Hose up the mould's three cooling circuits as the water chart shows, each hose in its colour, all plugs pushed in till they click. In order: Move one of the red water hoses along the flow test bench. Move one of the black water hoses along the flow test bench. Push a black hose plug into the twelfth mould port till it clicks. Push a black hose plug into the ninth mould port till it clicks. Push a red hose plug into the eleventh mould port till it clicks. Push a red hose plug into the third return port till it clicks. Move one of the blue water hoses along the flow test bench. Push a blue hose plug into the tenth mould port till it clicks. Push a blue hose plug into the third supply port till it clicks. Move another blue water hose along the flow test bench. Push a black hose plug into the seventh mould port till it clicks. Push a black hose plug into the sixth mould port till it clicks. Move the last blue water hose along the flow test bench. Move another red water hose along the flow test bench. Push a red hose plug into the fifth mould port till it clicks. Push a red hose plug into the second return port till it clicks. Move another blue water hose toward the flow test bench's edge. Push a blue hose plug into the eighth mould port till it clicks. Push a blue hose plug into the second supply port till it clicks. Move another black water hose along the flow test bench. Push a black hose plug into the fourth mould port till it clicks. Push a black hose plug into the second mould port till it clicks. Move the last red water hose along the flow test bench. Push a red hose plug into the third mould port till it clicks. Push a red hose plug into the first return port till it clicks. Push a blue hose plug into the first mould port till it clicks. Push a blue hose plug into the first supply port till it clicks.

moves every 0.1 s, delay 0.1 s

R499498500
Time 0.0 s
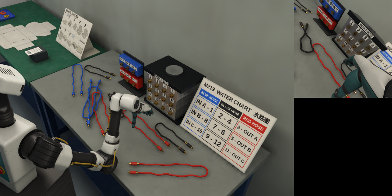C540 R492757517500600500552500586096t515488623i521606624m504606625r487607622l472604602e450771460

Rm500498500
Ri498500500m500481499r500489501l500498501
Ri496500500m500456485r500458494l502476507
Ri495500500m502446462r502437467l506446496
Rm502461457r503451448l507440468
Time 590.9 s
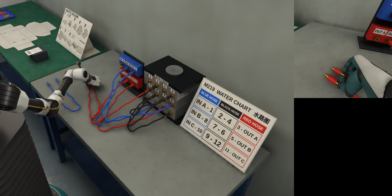C540 R410790633474591532588509547002t518533606i518558608m507543572r490540564l479539558e368750532

R501461497t502519489m500500497r500500497
R502453496500501500500m500500497r500500497l500500498
R503448495501504500500m500500497r500500497l500500498
R505446494501506500500
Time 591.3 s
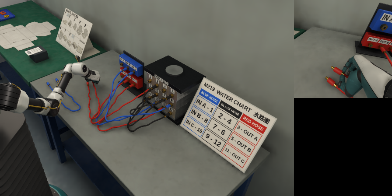C540 R411774632475591533589508545001t518535606i518558609m507544568r490540561l479540555e369748534

R509448490501509500500m500500497r500501497l500501498
R514449486501511500500t501517490i504483488m500500497l500501498
R521457479501512500500l500501498
R529465473501513499500m500501498r500501498
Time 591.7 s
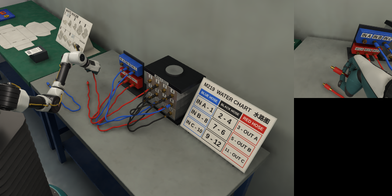C540 R416753628479590538594508533000t518537606i519556608m507544565r490541558l478541552e373745536

R534475468501513499500i504482488l500501499
R536480465501514499500t501515491i503484490m500501499r499501499
R537485464501514499500t501514492i503485491m500501499r499501499
R537488465501514499500t501511494i503487493r499502499
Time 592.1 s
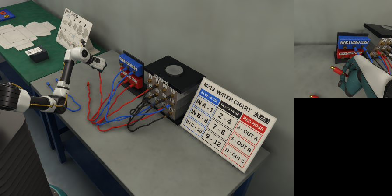C540 R431743614489590543599506514000t518537606i519556608m507545563r490542556l478542551e383746530

R537491466501515499500t500508496i501490495l500500499
R536492466501516499500
R536495466501516499500i502490494
R536496465501515499500
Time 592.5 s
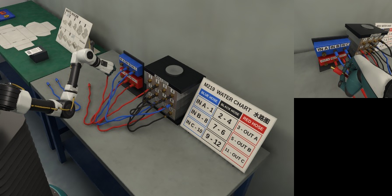C540 R447741600499589546600505492000t518536606i518555609m507545562r489543555l478542550e395745521

R537497465501515499500
R537497465500515498500
R537498466500515498500
R536499466501516498500
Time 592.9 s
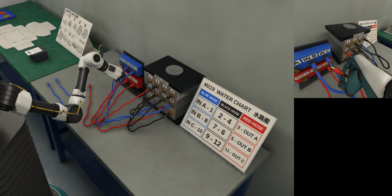C540 R464740586511588546595503470000t518536606i518555609m507545562r489543555l478542550e406743510

R537498465501516498500
R538498465500515499500
R539499464500514499500
R539500464501514498500
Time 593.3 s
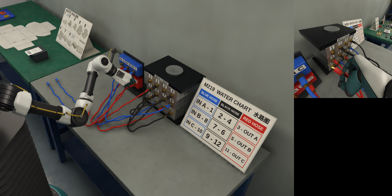C540 R481740571523587543586502450000t518536606i518555609m507545562r489543555l478542550e416737499

R537500465500513498500
R537501465500513498500
R537504466500512498500
R535508468500511498500
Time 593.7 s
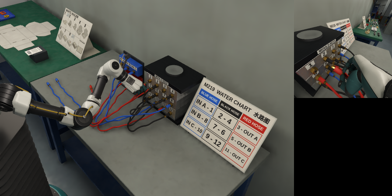C540 R497742556533586538575501434000t518536607i519555609m507545562r489543555l478542550e422731490

R531513479500509499500l501500501
R525518491500507499500t500512494i502489493
R517515502t501513493i503487492
R510509506t501515491i502485490
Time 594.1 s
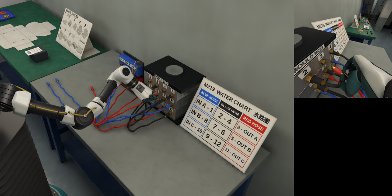C540 R510749549538586534567500426000t518535607i522555609m507545562r489544555l478542551e422730495

R505504505t502517490i501484489
R502501503t503519489i504482488
Rt502515492i503486491
R499499500t501510495i502490494l500500499
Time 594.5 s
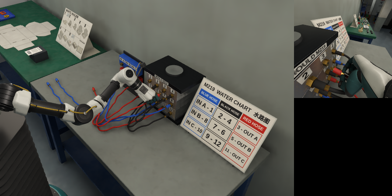C540 R513750550538586534567500426000t518536607i519555609m507545562r489544556l478542551e420730498

hold
hold
hold
hold
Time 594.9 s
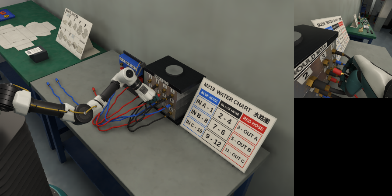C540 R513751550538586534567500426000t518536607i519555609m507545562r489544555l478542550e420731498

R501494499
R503490499
R503489499
R502491499
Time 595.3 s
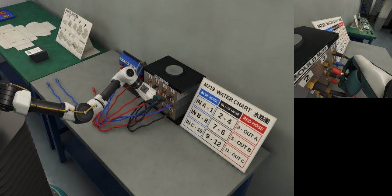C540 R514748550538586534567500426000t517536607i519555609m507545562r489544555l478542550e421729499

R501494499
hold
hold
hold
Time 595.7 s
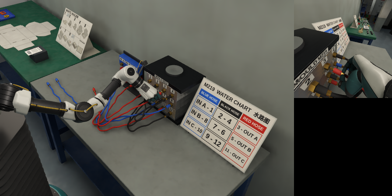C540 R515747550538586534567500425000t518536607i519555609m507545562r489544555l478542550e421729500

hold
R499498500
R500498501
R501498501
R502497502
R503497502
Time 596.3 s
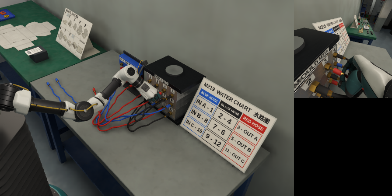C540 R515747551538586534567500425000t517536607i519555609m507545562r489544555l478542550e421728502

R503496503t501512494i502488493l501500501
R502495502t501511494i502489493
R502492502t501513493i502487492
R501489504t501515492i500485490
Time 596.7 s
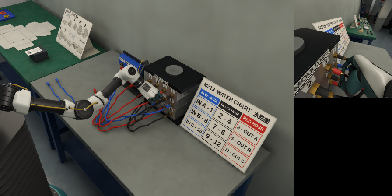C540 R516747550538586533566500425000t519535607i523555610m507545562r489544555l478542551e421727504

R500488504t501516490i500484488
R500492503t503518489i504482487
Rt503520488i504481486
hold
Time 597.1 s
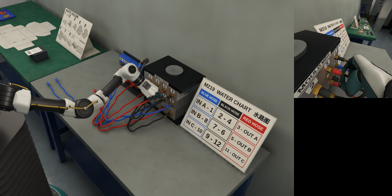C540 R517745552538586534566500425000t517536607i518555609m507545562r489544556l478542551e421726504

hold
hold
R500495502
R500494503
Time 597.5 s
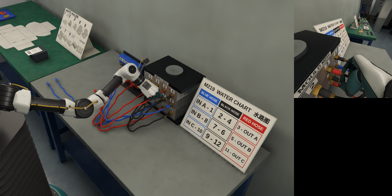C540 R517744552538586534566500425000t517536607i519555609m507545562r489544556l478542551e421726505

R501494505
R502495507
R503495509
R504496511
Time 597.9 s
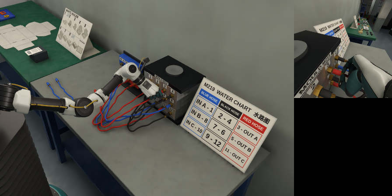C540 R517744552538586533566500425000t517536607i518556609m507545562r489544556l478542551e420725507

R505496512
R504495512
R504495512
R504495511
